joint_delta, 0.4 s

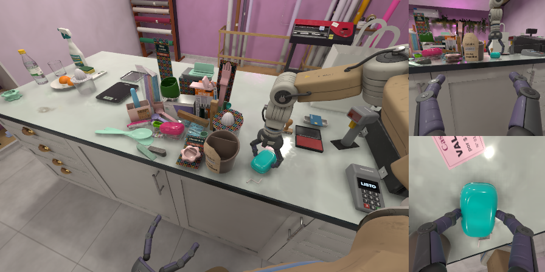R joints 99 52 -124 91 -65 3 -70, 380 -432 31, -1 -4 -100, -95 -32 3, 61, tips 0 -36 145, 0 42 146. L joints 4 22 -73 80 20 31 110, 281 -31 10, 53 -84 11, -85 -53 2, 125, tips 0 71 146, 0 -70 147. Torso joints 598. Camera 90 -37 572, 65 -31 -69, -43 -90 0

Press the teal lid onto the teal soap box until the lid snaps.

R500498498498501501500502t500498500i500502500 L501501500502499498500501t500500500i500500500
